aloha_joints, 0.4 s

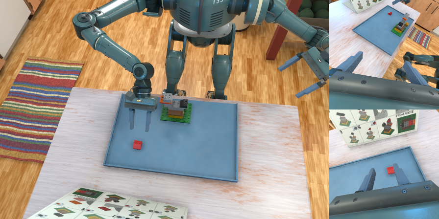R joints 97 42 -101 105 -132 65 76, 597 -167 888, 73 0 -69, 0 -100 0, 48. L joints 11 60 28 111 -70 100 -36, 380 348 977, 33 -69 -64, -90 -44 1, 110. Torso joints 268. Base. Camera 974 49 1735, -48 -14 -87, -18 98 -6
[0.197, 1.041, 0.496, 1.943, -1.228, 1.740, -0.626, 1.00, 1.692, 0.733, -1.764, 1.839, -2.303, 1.141, 1.330, 0.44, 0.268, 0.000, 0.000, 0.000]

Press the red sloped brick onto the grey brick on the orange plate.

[0.204, 1.047, 0.494, 1.940, -1.222, 1.741, -0.622, 1.00, 1.585, 0.705, -1.816, 1.684, -2.400, 0.987, 1.337, 0.44, 0.265, 0.000, 0.000, 0.000]
